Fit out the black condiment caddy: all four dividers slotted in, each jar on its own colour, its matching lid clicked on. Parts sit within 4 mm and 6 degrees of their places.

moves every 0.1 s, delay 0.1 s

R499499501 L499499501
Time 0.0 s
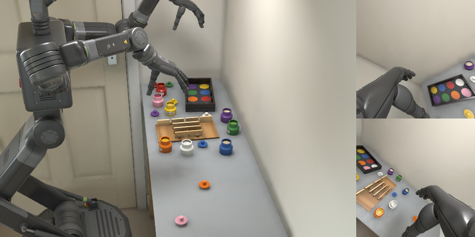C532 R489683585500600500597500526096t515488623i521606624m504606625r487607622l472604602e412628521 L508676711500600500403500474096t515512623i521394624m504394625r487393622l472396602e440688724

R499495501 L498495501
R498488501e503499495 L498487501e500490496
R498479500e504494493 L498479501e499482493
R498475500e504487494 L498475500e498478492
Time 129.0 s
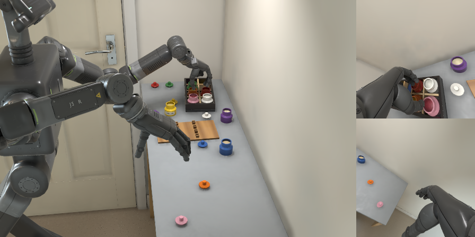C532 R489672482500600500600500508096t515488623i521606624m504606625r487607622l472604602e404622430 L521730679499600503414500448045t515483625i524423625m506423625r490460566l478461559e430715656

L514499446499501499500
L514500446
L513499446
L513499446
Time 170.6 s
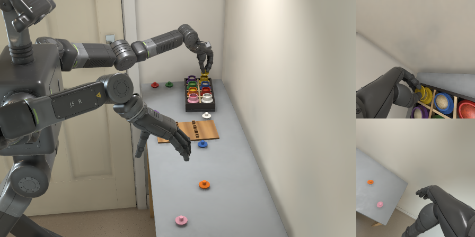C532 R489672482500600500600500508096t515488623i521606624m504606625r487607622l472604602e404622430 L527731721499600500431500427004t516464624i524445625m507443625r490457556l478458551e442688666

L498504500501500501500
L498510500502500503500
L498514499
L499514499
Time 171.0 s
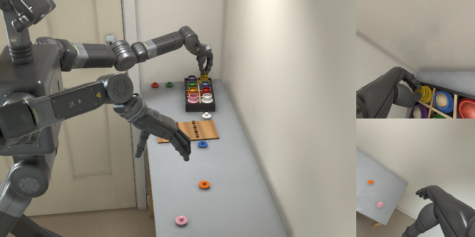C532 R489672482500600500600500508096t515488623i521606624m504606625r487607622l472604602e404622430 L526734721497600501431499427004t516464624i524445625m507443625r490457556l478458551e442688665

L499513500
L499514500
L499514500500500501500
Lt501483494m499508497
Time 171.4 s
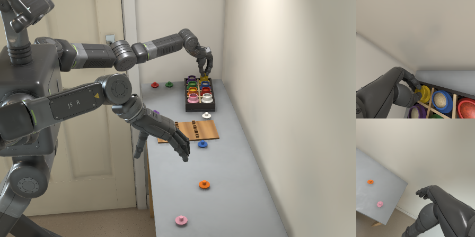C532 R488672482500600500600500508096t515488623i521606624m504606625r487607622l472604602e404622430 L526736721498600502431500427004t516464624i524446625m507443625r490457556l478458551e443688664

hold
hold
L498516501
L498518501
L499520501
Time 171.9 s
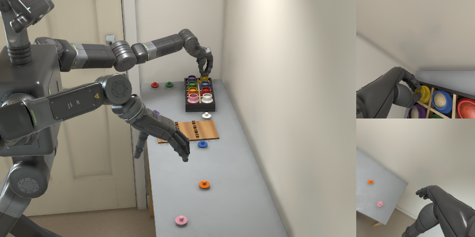C532 R488672482500600500600500508096t515488623i521606624m504606625r487607622l472604602e404622430 L526736721498600503431501427004t515464624i524446625m506443625r490457556l478458551e443689664

L499522501
hold
hold
L499516501t501488496i498505498m500507497
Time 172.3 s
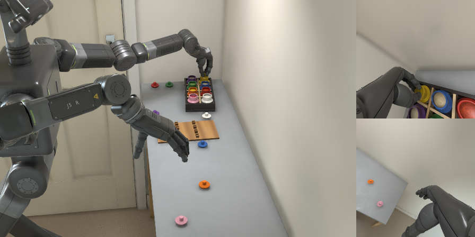C532 R488672481500600500600500508096t515488623i521606624m504606625r487607622l472604602e404621430 L526736721499600502431501427004t515463624i524446625m506443626r490457556l478458551e443688664

L499511501t500496499i499502499m500502499
L499505501t500501500i500499500m500499500
L499499500t500501500
L499496500t500502500i500498500m500498500
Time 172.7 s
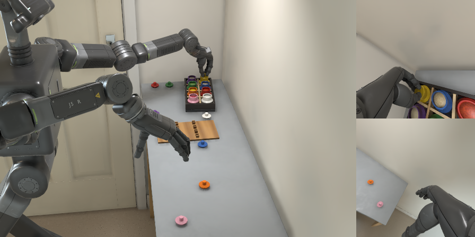C532 R489672482500600500600500508096t515488623i521606624m504606625r487607622l472604602e404622430 L526736721497600502431499427005t515464624i524445625m506442625r490457556l478458551e443688664

L499492500t500502500i500498500m500498500
L499487500t500504500i500496500m500496500
L498482499t500502500i500497500m500497500
L492481493t500503500i500495500m500497500r500502503l500500502
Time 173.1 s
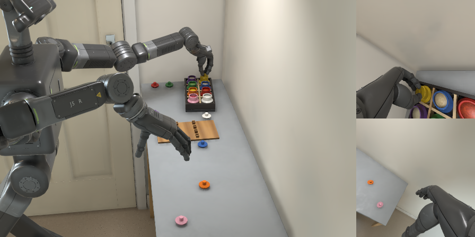C532 R489672483500600500600500508096t515488623i521606624m504606625r487607622l472604602e404622430 L526734721497600502431499427012t515467624i524442625m506439625r490457556l478458551e442689665

L485482485r500502506l501502505
L476487475r500502506l501503505
L468491468499501499500r500500502l501502504e460530516
L463496463r500500502l500500503
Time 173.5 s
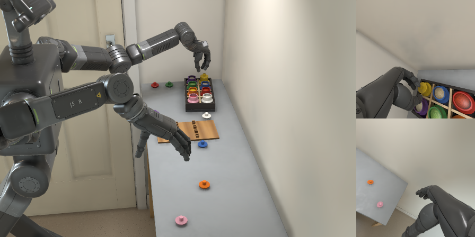C532 R489672482500600500600500508096t515488623i521606624m504606625r487607622l472604602e404622430 L521727716497600502431500427018t515470624i524437625m506436626r490460561l479460555e434696669

L462498461r500500502l500500502
L462499459499501500500r500501503l500500502
L462500460r500500502
L462500460498500500500r500500502
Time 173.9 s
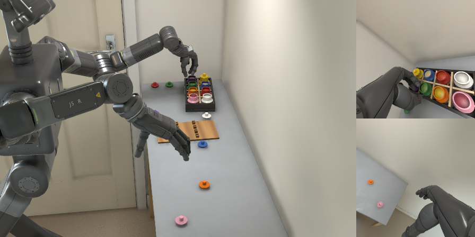C532 R489672482500600500600500508096t515488623i521606624m504606625r487607622l472604602e404622430 L506726700499600502431501428018t515470624i524437625m506436626r490460564l478461558e417707673

L462500460498500500500
L462500461
L462500461499501500500
L463503461
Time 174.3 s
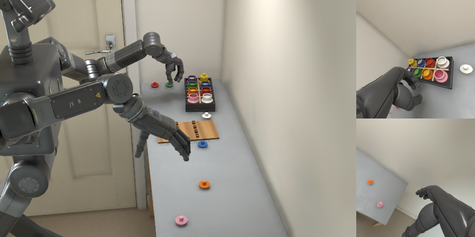C532 R489672482500600500600500508096t515488623i521606624m504606625r487607622l472604602e404622430 L491726683500600501430501428018t515470624i524437625m506436626r490460566l478461559e403713674

L464508461499501500500
L469520467
L476531474499500500500
L485535484e475511491
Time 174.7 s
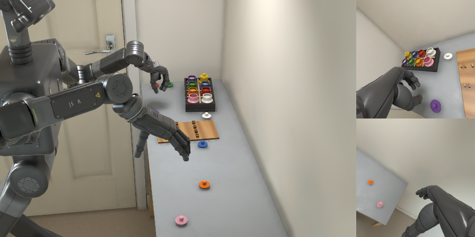C532 R489672482500600500600500508096t515488623i521606624m504606625r487607622l472604602e404622430 L476730668501600501429501429018t515470624i524437625m506436626r490460566l478461559e392718672

L493530493
L499522499
L501515500
L501507500
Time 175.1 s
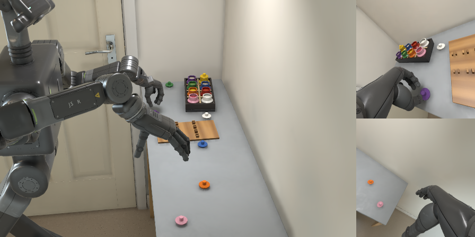C532 R489672482500600500600500508096t515488623i521606624m504606625r487607622l472604602e404622430 L472742664501600500430501429018t515470624i524437625m506436626r490460566l478461559e384722668

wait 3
L501500500
hold
L502501501
hold
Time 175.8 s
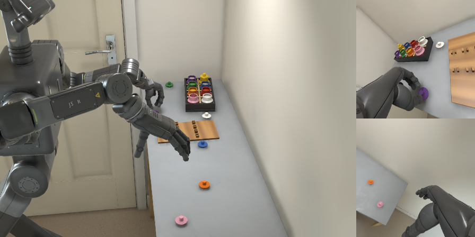C532 R489672482500600500600500508096t515488623i521606624m504606625r487607622l472604602e404622430 L472744663501600500429500429018t515470624i524437625m506436626r490460566l478461559e383722668

L501500500
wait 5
L500507501
L500514501t500498501i500501501m500503500
L500516501499500501500t500496501i500503501m500505500
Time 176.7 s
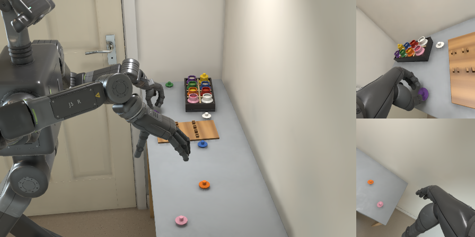C532 R489672482500600500600500508096t515488623i521606624m504606625r487607622l472604602e404622430 L472745664501600500430501429018t515470624i524437625m506436626r490460566l478461559e383722668

L501512501t500495500i500504500m500505500
L501507500500500500500t500493500i500506500m500506500
Lt500494500i500506500m500505500
Lt500500499i500506500m500500499
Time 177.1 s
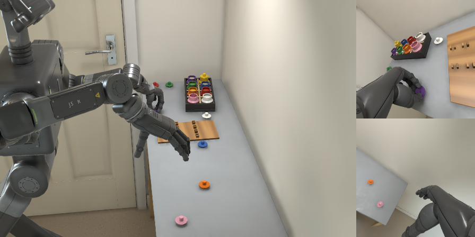C532 R489672482500600500600500508096t515488623i521606624m504606625r487607622l472604602e404622430 L472750664500600500430500429009t515465625i524441626m506442626r490460566l478461559e381724666

Lt500495498i499503499m500503498
Lt501488496i498504498m500506497r500500498l501500499
Lt502484495i498505497m500507497r500500497l501500497
Lr500500497
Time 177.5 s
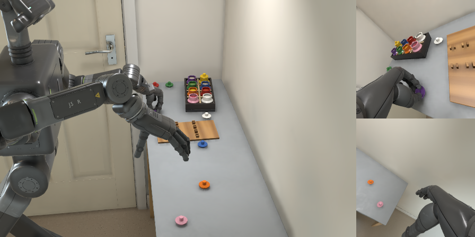C532 R489672482500600500600500508096t515488623i521606624m504606625r487607622l472604602e404622430 L472750664500600500429500429006t515464625i524444626m506443625r490460565l479461559e381724666

Li499506498r500500497l500500497
Lm500507497r500500497
L501497500t501487496r500500497l500499498
L501493500
